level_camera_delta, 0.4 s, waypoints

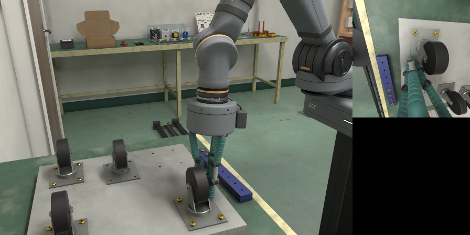R 59 390 577, -5 99 -10, -46 -11 -88, 15. Base. Camera 1215, -1 36 93, 100 2 0

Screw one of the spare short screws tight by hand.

R501500500500506500485 B500500500
